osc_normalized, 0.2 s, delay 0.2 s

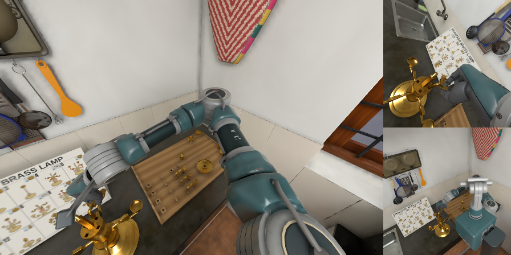R 445 61 276, 3 4 -100, 73 68 5, 0, tips 17 36 124, 17 56 125, 6 45 63, -10 43 56, -22 42 51. Base. Head -40 38. Camera 120 -59 701, 60 -51 -62, -64 -77 0

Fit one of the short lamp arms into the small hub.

[0.009, 0.012, -0.027, -0.017, -0.011, -0.001, 0.99, 0.000, 0.000, 0.000, 0.000, 0.000, 0.000, 0.000, 0.000, 0.000, 0.000, 0.000, 0.000, 0.000, 0.000, 0.000, 0.000, 0.000, 0.000, 0.000, 0.000]
